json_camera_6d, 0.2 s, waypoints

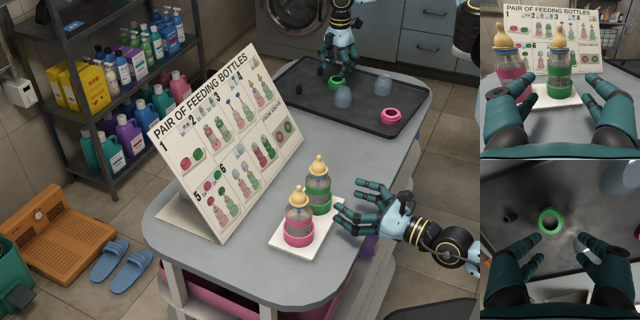R 292 -278 1458, 7 77 64, 62 47 -63, 52, tips 19 -34 131, 19 34 131, -19 35 131, -19 -34 131. L 239 89 1052, -78 -36 51, 62 -54 57, 72, tips 19 44 131, 19 -44 131, -19 -44 131, -19 44 131. Base. Camera 832, -7 -76 -64
{"right": {"position": [0.292, -0.278, 1.458], "rotation": [0.782, -0.437, 0.445, 0.620, 0.467, -0.630], "gripper": 0.052, "thumb": [0.019, -0.034, 0.131], "index": [0.019, 0.034, 0.131], "middle": [-0.019, 0.035, 0.131], "ring": [-0.019, -0.034, 0.131]}, "left": {"position": [0.239, 0.089, 1.052], "rotation": [-0.073, -0.758, -0.648, 0.621, -0.543, 0.565], "gripper": 0.072, "thumb": [0.019, 0.044, 0.131], "index": [0.019, -0.044, 0.131], "middle": [-0.019, -0.044, 0.131], "ring": [-0.019, 0.044, 0.131]}, "base": [0.000, 0.000, 0.000]}

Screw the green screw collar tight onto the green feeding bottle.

{"right": {"position": [0.300, -0.287, 1.491], "rotation": [0.774, -0.446, 0.450, 0.630, 0.467, -0.620], "gripper": 0.053, "thumb": [0.019, -0.035, 0.131], "index": [0.019, 0.034, 0.131], "middle": [-0.019, 0.035, 0.131], "ring": [-0.019, -0.034, 0.131]}, "left": {"position": [0.239, 0.089, 1.052], "rotation": [-0.073, -0.757, -0.649, 0.620, -0.544, 0.565], "gripper": 0.073, "thumb": [0.019, 0.045, 0.131], "index": [0.019, -0.044, 0.131], "middle": [-0.019, -0.044, 0.131], "ring": [-0.019, 0.044, 0.131]}, "base": [0.000, 0.000, 0.000]}
